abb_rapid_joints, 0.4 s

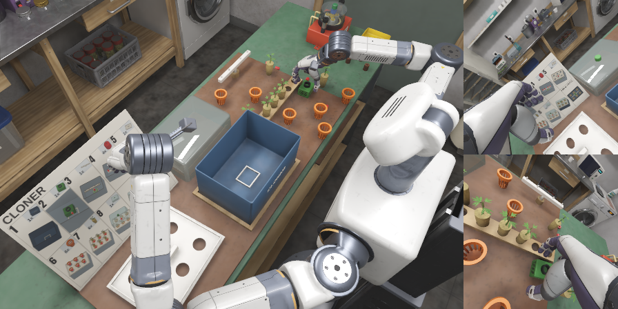R joints 111 94 -107 122 72 -72 41, 436 -429 94, -14 3 -99, 97 -18 -14, 69, tips 15 5 124, 24 89 125, 6 89 125, -10 40 66, -21 39 60. L joints 98 57 -54 104 82 -101 34, 520 279 337, 0 0 -100, -99 17 0, 59, tips 15 -10 124, 21 -85 126, 4 -84 125, -12 -85 122, -27 -87 109. Torso joints 644. Base. Camera 105 510 1022, 33 -46 -82, -82 -58 -1
T_ROB_R: MoveAbsJ [111.4,93.9,-107.2,122.2,72.3,-71.8,41.3], vmax, fine, tool0;
T_ROB_R: g_MoveTo 69.2;
T_ROB_R: Set_thumb [15.1,4.6,124.2];
T_ROB_R: Set_index [23.7,89.1,125.3];
T_ROB_R: Set_middle [6.1,88.7,124.9];
T_ROB_R: Set_ring [-9.7,40.2,66.1];
T_ROB_R: Set_little [-21.3,39.1,59.6];
T_ROB_L: MoveAbsJ [97.5,56.9,-53.5,104.4,82.0,-100.6,34.0], vmax, fine, tool0;
T_ROB_L: g_MoveTo 59.5;
T_ROB_L: Set_thumb [14.5,-9.8,124.2];
T_ROB_L: Set_index [21.0,-84.5,125.5];
T_ROB_L: Set_middle [4.1,-84.1,125.4];
T_ROB_L: Set_ring [-12.4,-85.3,121.6];
T_ROB_L: Set_little [-27.4,-87.0,109.1];
Set_torso [644.3];
Set_base [0.0,0.0,0.0];

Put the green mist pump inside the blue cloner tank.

T_ROB_R: MoveAbsJ [109.8,91.4,-106.3,122.6,66.1,-78.9,62.2], vmax, fine, tool0;
T_ROB_R: g_MoveTo 69.7;
T_ROB_R: Set_thumb [15.2,4.2,124.2];
T_ROB_R: Set_index [23.6,89.3,125.3];
T_ROB_R: Set_middle [6.1,89.0,124.9];
T_ROB_R: Set_ring [-9.8,40.3,66.8];
T_ROB_R: Set_little [-20.7,39.0,59.0];
T_ROB_L: g_MoveTo 60.0;
T_ROB_L: Set_thumb [14.7,-9.5,124.2];
T_ROB_L: Set_index [20.9,-84.7,125.5];
T_ROB_L: Set_middle [4.1,-84.3,125.4];
T_ROB_L: Set_little [-27.9,-86.9,108.8];
